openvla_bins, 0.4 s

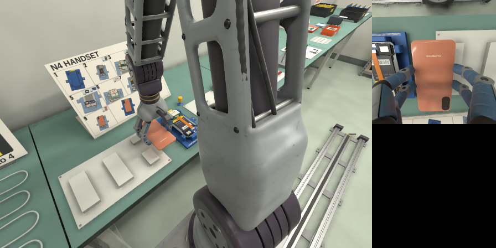R -108 31 606, -1 71 70, -74 47 -49, 69, tips 18 -43 146, 18 42 146, -18 42 146, -18 -43 146. Camera 519, 0 -71 -70

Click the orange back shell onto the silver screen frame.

181 95 163 129 127 127 110 128 128 128 128 128 128 128 128 128 128 128 128
